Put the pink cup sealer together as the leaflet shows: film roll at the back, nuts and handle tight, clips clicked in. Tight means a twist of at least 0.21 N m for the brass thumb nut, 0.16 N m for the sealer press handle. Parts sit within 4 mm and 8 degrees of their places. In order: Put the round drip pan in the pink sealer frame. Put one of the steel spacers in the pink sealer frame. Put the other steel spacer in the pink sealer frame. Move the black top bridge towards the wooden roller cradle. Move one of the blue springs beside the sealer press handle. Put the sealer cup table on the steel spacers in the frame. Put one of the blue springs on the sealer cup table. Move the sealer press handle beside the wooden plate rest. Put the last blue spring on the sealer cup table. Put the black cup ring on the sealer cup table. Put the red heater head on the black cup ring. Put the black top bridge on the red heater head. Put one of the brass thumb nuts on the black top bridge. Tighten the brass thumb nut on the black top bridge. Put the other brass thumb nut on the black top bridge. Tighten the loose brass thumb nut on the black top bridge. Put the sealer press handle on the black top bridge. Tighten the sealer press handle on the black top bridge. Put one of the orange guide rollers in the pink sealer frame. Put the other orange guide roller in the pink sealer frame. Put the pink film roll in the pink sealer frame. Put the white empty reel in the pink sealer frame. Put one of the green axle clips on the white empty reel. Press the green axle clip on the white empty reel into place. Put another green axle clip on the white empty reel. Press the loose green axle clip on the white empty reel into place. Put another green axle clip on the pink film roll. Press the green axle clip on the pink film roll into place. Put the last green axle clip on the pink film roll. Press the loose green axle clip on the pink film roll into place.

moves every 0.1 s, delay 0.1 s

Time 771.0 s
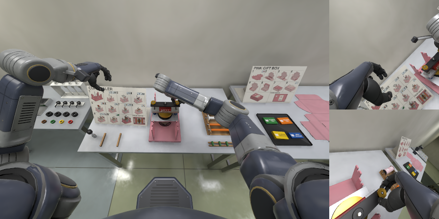C552 R520629364498600505588500547020t514529624i524565626m506563625r490543556l478542551e565588311 L433580348507597525476526407042t516482624i524425625m506424625r490460566l479461560e383587266 E500552

R503499500500494500500t500499500i500502500m500502500
R502499500500485500500t500498500i500503500m500503500
R502500499500474500500t500498499i500504500m500504500
R502500499500463500500t500495499i500505500m500506500r500499502l500500502e536498490
R502499499500455500500r500498506l500499503
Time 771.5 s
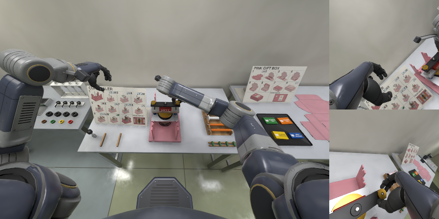C552 R520629365497600504570500572028t515524624i524569626m506567625r490543556l478542551e576588308 L433580348507597525476526407042t516482624i524425625m506424625r490460566l479461560e383587266 E500552

R502499499500452500500t500498500r500498504e544497482
R501500499499451501500r500497504l501498505
R500499500499450501500t501501500r500498504l500499503e536495480
R500499500500451501500l500500503
R500499500501455501500t500501500l500500502e521489489
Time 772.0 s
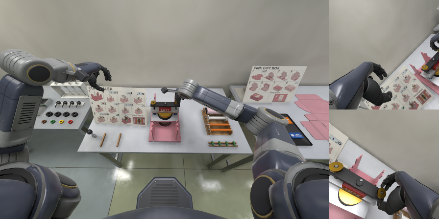C552 R520629365496600498486501599035t515522624i524572626m506571625r490539563l478540557e596585299 L433580348507597525476526407042t516482624i524425625m506424625r490460566l479461560e383587266 E500552

R500499500501459501500r500500502
R500499501500460501500r500501501e505493499
R499498501500461501500r500501501l501500501
R499498500500461501500r500501501
R499499499499457501500l500499501
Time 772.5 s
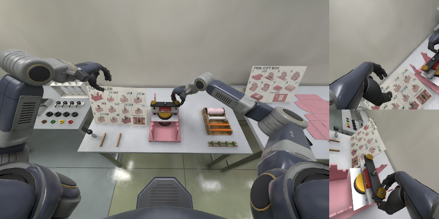C552 R520629366498600496421500561034t515522624i524572626m506571625r490540565l479540559e597583299 L433580348507597525476526407042t516482624i524425625m506424625r490460566l479461560e383587266 E500552

R499500499500454501500
R499500499500452500500e464492525
R499499499500452500500
R498498499500460501500
R499499498501471500500
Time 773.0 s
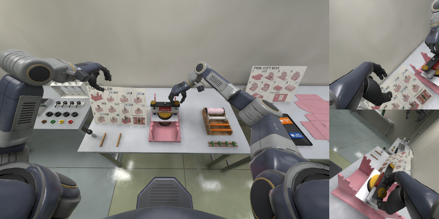C552 R520629365501600495402499480034t515522624i524572626m506571625r490540566l478539560e578579311 L433580348507597525476526407042t516482624i524425625m506424625r490460566l479461560e383587266 E500552

R501499498501484500500
hold
hold
R501499499500500499500
hold
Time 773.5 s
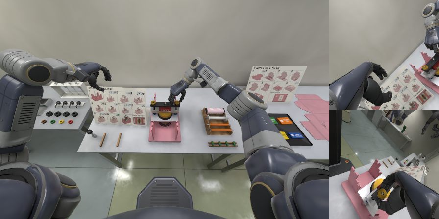C552 R519629365501600495408499461034t515522624i524572626m506571625r490540566l478539560e574577313 L433580348507597525476526407042t516482624i524425625m506424625r490460566l479461560e383587266 E500552

hold
R501500498500501500500t500502500i500496499m500497500
R501500498500502500500t500511500i500489499m500489500
R501500498500503500500t501504500i500497500m500499500
R501500499500506500500t501513497i499494499m500495498r500500498l501501498e506499498
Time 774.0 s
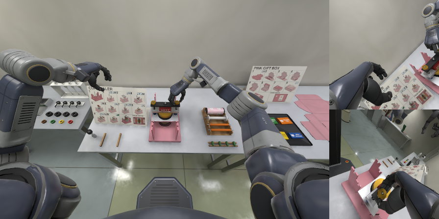C552 R519629365502600495407500462024t515526624i524565625m506565625r490540566l478539560e574578312 L433580348507597525476526407042t516482624i524425625m506424625r490460566l479461560e383587266 E500552

R501500499501515500500t503525491i498490496m500491495r500500497
R501499499501526500500t504531488i498485495m500487494l501501497
R501499499500537501500r500500497
R502499499500545501500t503527490i498485495m499487495r500500497l500500498e538510476
R501499499500546500500t502521493i498488497m499490497r500500497l500500498
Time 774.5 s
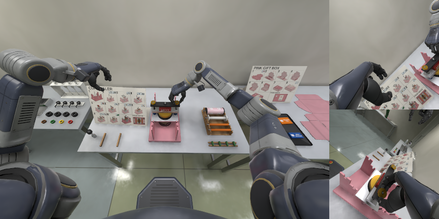C552 R520629365500600495400500508021t515529624i524565625m507565624r490540562l479540557e590582304 L433580348507597525476526407042t516482624i524425625m506424625r490460566l479461560e383587266 E500552

R501499499500544500500t503523492i497487496m499488496r500500497l500500498
R501499499501542501500t503527490i497486496m499487495r500500497l500501498
R502500499501541501500t504530488i497484495m499485494l500501498
R502500500500540500500r500501498l500501498
R502500500499540500500i498483494l500501498
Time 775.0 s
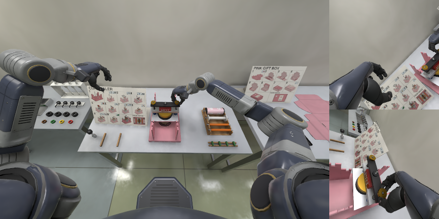C552 R520630365496600497436500577021t515529624i524565625m505565625r490540558l478541553e600581298 L433580348507597525476526407042t516482624i524425625m506424625r490460566l479461560e383587267 E500552

R502500499500541500500r499501498l500501498
R502500499500545500500
R502500499500548500500
R502499499500549499500i497484494r500502499e464505521
R502499499500550499500
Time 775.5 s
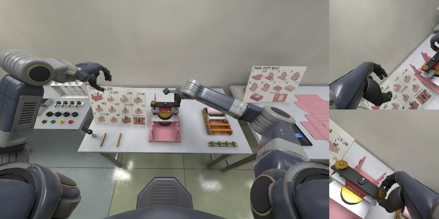C552 R520630365495600501514500599020t515529624i525564625m505564625r490541556l478542551e588585304 L433580348507597525476526407042t516482624i524425625m506424625r490460566l479461560e383587267 E500552

R502499499500550500500e454502521
R502499498500549500500
R502499498500541499500
R502499498500531499500e469498508
R502499498500518500500t503528489i497487495m500488495
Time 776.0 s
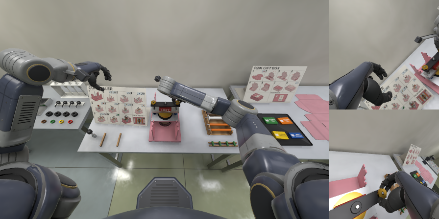C552 R520629365497600504583500555020t515529624i525564625m505564624r490543556l478542551e567586312 L433580348507597525476526406042t516482624i524425625m506424625r490460566l479461560e383587266 E500552

Rt503531487i496485494m500487494
hold
hold
R501499498500500500500
hold
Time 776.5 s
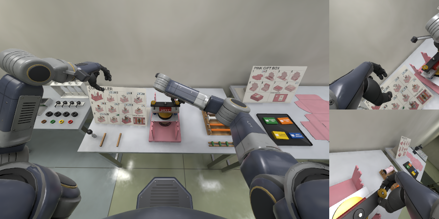C552 R520629364498600505589500546021t515529624i524564625m506564625r490543556l478542551e565586312 L433580348507597525476526407042t516482624i524425625m506424625r490460566l479461560e383587266 E500552

hold
hold
R501499499500500500500
hold
hold
hold
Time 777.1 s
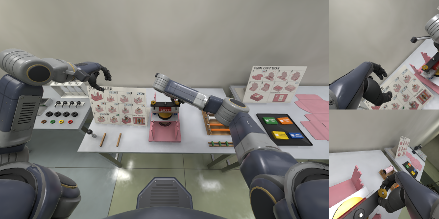C552 R520629365498600505589499545021t515529624i523564625m506565625r490543556l478542551e564585312 L433580348507597525476526407042t516482624i524425625m506424625r490460566l479461560e383587266 E500552

hold
R503499498500499500500t502518494i499491497m500492497
R504499498500498500500t500502500i500499500m500499500
R503499498499496500500t500499500i500501500m500501500
R503499498499493500500t500498500i500503500m500503500
R503500499500484500500t500498500i500504500m500504500
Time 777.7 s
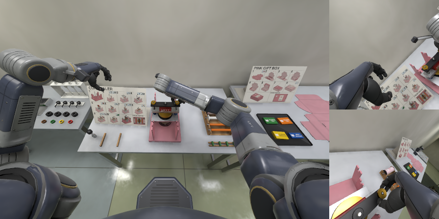C552 R520629365498600504586500551026t515525624i524566625m506566625r490543556l478542551e567586312 L433580348507597525476526407042t516482624i524425625m506424625r490460566l479461560e383587266 E500552

R502500499500474500500t499498499i500504500m500504500
R502500500500463501500t499498499i500502500e536498490
R501500500500455501500t500498500r500499502l500499501
R501499500500451500500m500501500r500498504l501498503e544496482
R501499499500451500500i500501500r500499503l501498506
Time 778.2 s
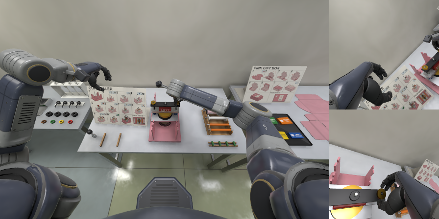C552 R520630365496600501532500595033t515522624i524570625m506570625r490542558l478541552e586585306 L433580348507597525476526407042t516482624i524425625m506424625r490460566l479461560e383587266 E500552

R501499500500451501500r500499506l500500504e538494479
R500500500500451501500m500501500l500499503
R500499500500455501500r500500504l500500502e522488488
R500498500500459502500r500500502e514487494
R500498501500461502500r500500502l500500502
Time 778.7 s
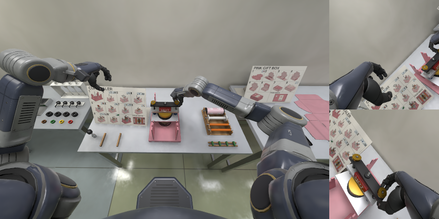C552 R520630365497600497448501586034t515522624i524571625m506571625r490541564l478540558e600580298 L433580348507597525476526407042t516482624i524425625m506424625r490460566l479461560e383587266 E500552

R499499501500461501500
R499498500500461501500
R499499499500460501500r500499501l501500501
R499500499500457501500
R499500499501454500500e466494524
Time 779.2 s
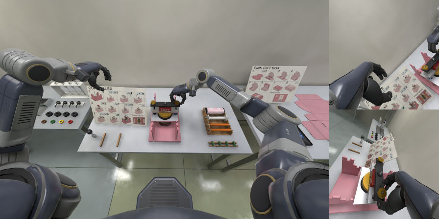C552 R520629365499600495404500526034t515522624i524571625m506571625r490540566l479539560e593582303 L433579348507597525476526407042t516482624i524425625m506424625r490460566l479461560e383587267 E500552

R499499499501452500500
R499498499501458500500
R499499498500468500500
R500499498500481500500
hold
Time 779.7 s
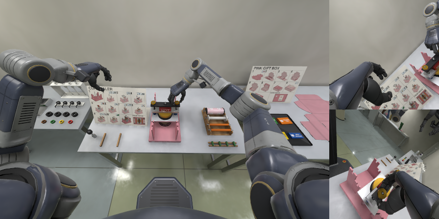C552 R519630365501600495408499461034t515522624i524571625m506571625r490540566l479539560e575577312 L433580348507597525476526406042t516482624i524425625m506424625r490460566l479461560e383587266 E500552

hold
hold
hold
R500499499500501500500t500505500i500495500m500495500
R500499499500502500500t500507500i500494500
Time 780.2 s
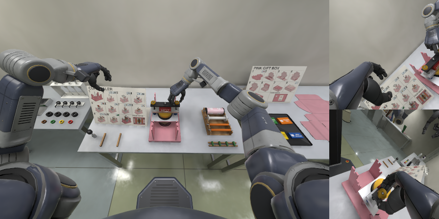C552 R519629365502600495408500461032t515523624i524570625m506570625r490540566l479539560e574577313 L433580348507597525476526407042t516482624i524425625m506424625r490460566l479461560e383587266 E500552

R501499499500503500500t501509498i499497499m500497499r500500499l500500499
R502500499500506500500t502519495i499493498m500493497r500500497l500500497
R501500499500515500500t503527490i498488496m500489495e518503492
R501499499500526500500t503525491i498487496m500489496r500500497
R501499499501537500500t502520494i498489497m500492498r500500497l501501498
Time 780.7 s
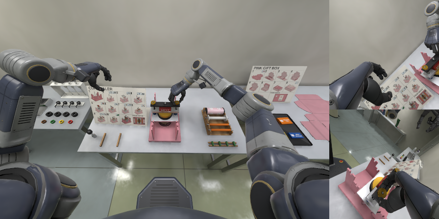C552 R520629365501600495401500484021t515530623i524566625m506565623r490540563l479540557e582578309 L433580348507597525476526407042t516482624i524425625m506424625r490460566l479461560e383587266 E500552

R501499499501545500500l501501498e539510476
R502499499500546501500r500500497l501501498
R501500499500544501500t503524491i498486496m500490496r500500497l500500498e526497483
R501500499500542500500t504527489i498484495m500488495l500500498e518495488
R501499499500539500500t504529488m500487495r500501498l500500498
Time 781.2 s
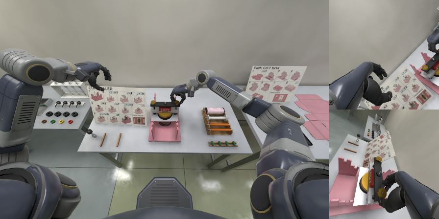C552 R520629366498600496421500561021t514530624i525566625m506565624r490540559l479540554e599580299 L433579348507597525476526407042t516482624i524425625m506424625r490460566l479461560e383587267 E500552

R501499499500538501500r500501498l500501498
R501500499500539500500
R501500499500540500500r499501499
R501499499500543500500
R501500499500547500500
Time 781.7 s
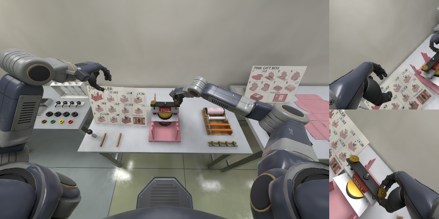C552 R520629365495600499483500599020t514530623i525566625m507565624r490541557l478541552e597580301 L433580348507597525476526407042t516482624i524425625m506424625r490460566l479461560e383587267 E500552

R501500500500549500500t505528488i496484495m499487494r500502499l500500499e465505521
R501499500500549499500
R502499500500550499500e454503521
R502500499500550500500
R502499499500543499500
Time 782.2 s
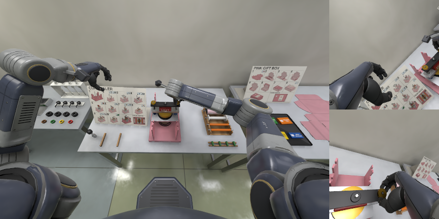C552 R520630365496600504568500573020t514529624i524565625m506564624r490543556l478541551e575583311 L433580348507597525476526407042t516482624i524425625m506424625r490460566l479461560e383587267 E500552

R502499498500533499500e466500509
R502499498500521500500
R503499499499509500500
hold
hold
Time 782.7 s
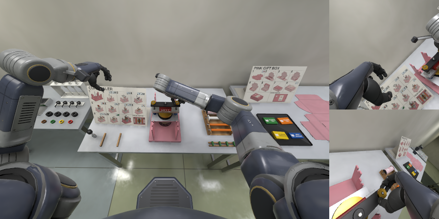C552 R520630365498600505589500546020t515529624i524565625m506564624r490543556l478541551e566584313 L433580348507597525476526407042t516482624i524425625m506424625r490460566l479461560e383587266 E500552

R501499499500500500500
hold
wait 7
R502499499t503520494i498490497m500493497
R503499499500499500500t501505499i500498499m500498499
R503499499500497500500t500499500i500501500m500501500
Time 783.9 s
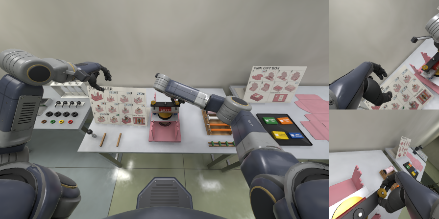C552 R520629365498600504588500547022t515528624i524565625m506564624r490543556l478541551e566584313 L433580348507597525476526407042t516482624i524425625m506424625r490460566l479461560e383587266 E500552

R502499499500494500500t500498500i500502500m500502500
R502500499500484500500t500498499i500504500m500504500
R502500499500474500500t500498499i500504500m500504500
R502499500500463500500i500502500m500502500e535496491
R502499500500455500500
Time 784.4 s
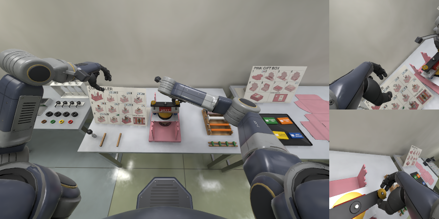C552 R520629365497600503564500577031t515524623i524570625m506569624r490543556l478541551e577583310 L433580348507597525476526407042t516482624i524425625m506424625r490460566l479461560e383587266 E500552

R502499499500452501500e544495482
R501500499500451501500
R500500500500450501500t500499501m500501501r500499504l500499503e536493480
R499499500500451501500i500501500
R500498500500455501500m501502501r500497505l501498506e521488488
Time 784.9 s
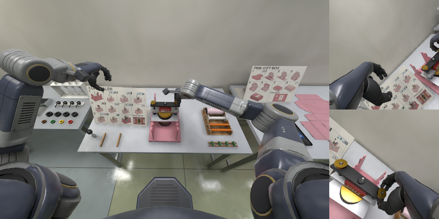C552 R520630365496600499477501597032t515523624i524570625m506569625r490542559l478541553e597580300 L433580348507597525476526407042t516482624i524425625m506424625r490460566l479461560e383587266 E500552

R500499500500460501500r500499505
R500499501500462501500r500499505l500500503
R499499500500463501500r500501503l500500502
R499498500500462501500m500501500r500500502l500500502
R499499500500459501500
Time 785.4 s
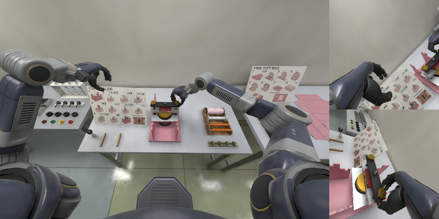C552 R520630366498600496418501557033t515523624i524571625m507571625r490541565l478539558e598580299 L433580348507597525476526407042t516482624i524425625m506424625r490460566l479461560e383587266 E500552

R499499499500457501500r500499501e475503517
R499500499500454500500
R499499499501452500500
R498499498501457501500
R499499498500467500500
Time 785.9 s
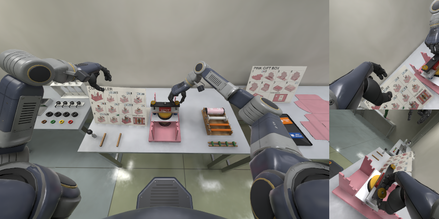C552 R519630365500600495403499477033t515523624i524571625m507571625r490540566l478539559e580579310 L433580348507597525476526406042t516482624i524425625m506424625r490460566l479461560e383587266 E500552

R501499498500480500500
hold
hold
R501500499500500499500
hold
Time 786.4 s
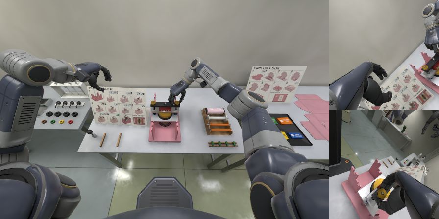C552 R519630366501600495408499460033t515523624i524571625m507571625r490540566l478539559e573577313 L433580348507597525476526407042t516482624i524425625m506424625r490460566l479461560e383587266 E500552

hold
R501499498
R501499498500501500500t500509500i500492500m500491500e502497499
R501499498500502500500t500503500i499500500m500499500
R501499499501503500500t501513497i499495499m500494498r500501498l501500499
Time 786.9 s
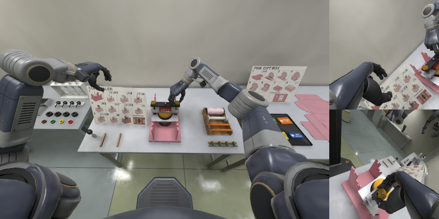C552 R519629365502600495408500462025t515527624i524567625m507567625r490540566l478539559e574575313 L433580348507597525476526407042t516482624i524425625m506424625r490460566l479461560e383587266 E500552

R501499499501506500500t503524492i498490497m499491496r500500497l501500497
R501499498500515500500t504532487i498485495m499486494r500500497
R501499498500526500500t503529488i498485495r500500497
R501499498500537501500t504530488i498484495m500488496r500500497l501500498e537509480
R501499498500544501500t505526490i498486496m500490497r500500497l501501498
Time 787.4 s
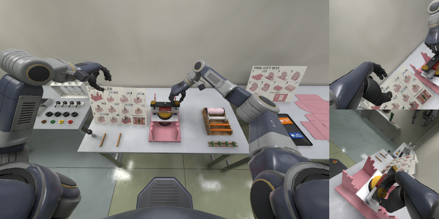C552 R520630365500600495400500499020t514531623i523566624m506564623r490540562l479539556e587579307 L433580348507597525476526407042t516482624i524425625m506424625r490460566l479461560e383587266 E500552

R501499498500546500500t504520493i499489497m500493498r500500497l500501498
R501499499500544500500t505522492i498488497m500491497r500501497l500500498e527495483
R501499499500542500500t506526490i498486496m499489496l500500498
R501499499500540500500t506529488i498484495m499488495r500501498l500501498e511494493
R501499499501538500500
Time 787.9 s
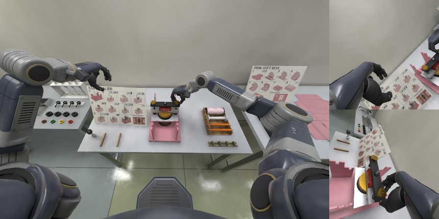C552 R520629365497600496430501572019t514530623i524566625m506563624r490541558l479540552e600577299 L433580348507597525476526407042t516482624i524425625m506424625r490460566l479461560e383587267 E500552

R500499499500538500500t505531487i497482494m500487495r499501499l500501499
R500499499500538500500r499501499l500501499
R500500499500541500500
R501500499500546500500e475504517
R501499499500549500500t507532487r500501499
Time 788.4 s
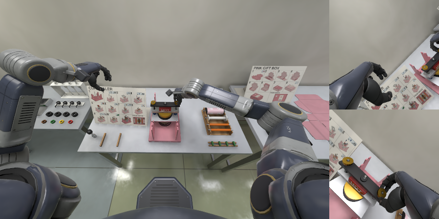C552 R520630365495600500499500600019t514530624i524565625m506563624r490542556l478542551e594578303 L433580348507597525476526407042t516482624i524425625m506424625r490460566l479461560e383587267 E500552

R501499499500550499500e459504523
R501500499500550499500
R501499499500550499500e451504519
R501499499499545499500
R501499499499535499500
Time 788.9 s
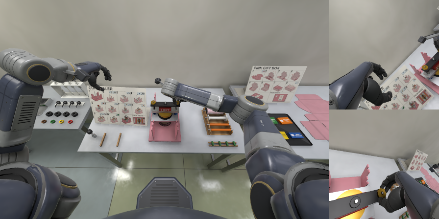C552 R520629365497600504577500563019t514530624i524565625m506562624r490543556l478542551e572581313 L433580348507597525476526407042t516482624i524425625m506424625r490460566l479461560e383587267 E500552

R502499499499522499500
R502499499500510500500
hold
hold
hold
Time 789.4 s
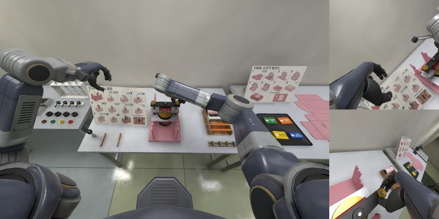C552 R520629365497600505588500547019t514530624i524565625m506562624r490543556l478542551e566582313 L433579348507597525476526407042t516482624i524425625m506424625r490460566l479461560e383587267 E500552

Rt503517495i499491498m500494498
R502499500499499499500t499500500i500499500m500499500
R502499500499497499500t500499500i500501500m500501500
R502500499499494500500t500498500i500503500m500503500e506496500
R502500499499485500500t501498500i500504500m500504500
R502500499500474500500t501495500i500505500m500506500r500499502l500499501
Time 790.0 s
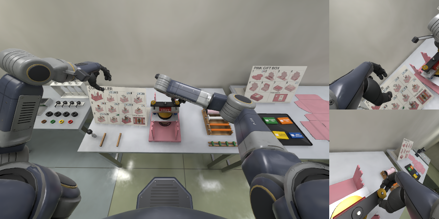C552 R520629365498600504582500557026t514526624i524568625m506565625r490543556l478542551e570581313 L433580348507597525476526407042t516482624i524425625m506424625r490460566l479461560e383587266 E500552

R503500499500463500500t501495500i500503500m500505500r500498506l500500503e536496490
R502500499500455500500t501497500i500501500r500499505l500499503
R502499499499452501500r500499503l501498506e544494482
R501500500499451501500t500501500r500500502
R501499500500451500500m501501501r500500502l500500503e536495479
